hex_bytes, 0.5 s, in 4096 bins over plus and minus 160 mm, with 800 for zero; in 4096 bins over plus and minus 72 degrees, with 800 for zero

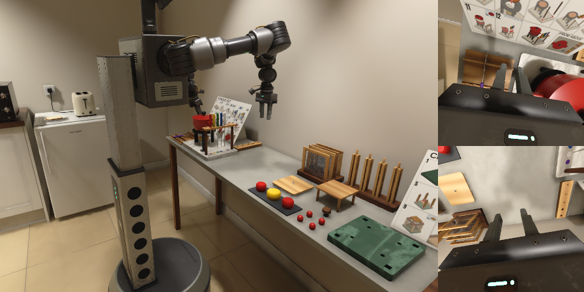R 239 315 1346, 1 100 0, -57 1 82, 40. L -131 406 1793, 30 94 18, 53 -1 -85, 21. Base. Camera 587, 0 33 94, 100 0 0

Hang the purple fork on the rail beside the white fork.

800800800800800800A3448356993B801A60801CF7800800800
